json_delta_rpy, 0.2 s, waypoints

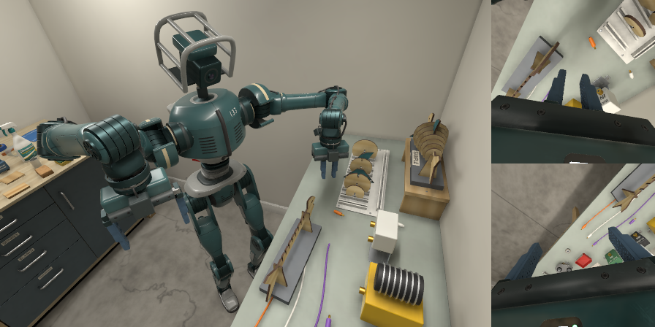R 474 -339 433, 0 0 -100, 12 99 0, 110. L 415 244 225, 8 -5 -100, 55 84 0, 24. Base. Camera 879 -341 811, -71 40 -58, 55 82 -12

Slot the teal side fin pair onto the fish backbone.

{"right": {"position": {"x": -0.1, "y": 0.8, "z": 0.6}, "rotation": {"roll": -0.1, "pitch": 0.0, "yaw": 0.8}}, "left": {"position": {"x": -19.3, "y": 99.2, "z": -35.0}, "rotation": {"roll": -2.7, "pitch": -4.1, "yaw": 29.8}}, "base": {"forward": 0.1, "left": 0.0, "turn_left": 0.0}}
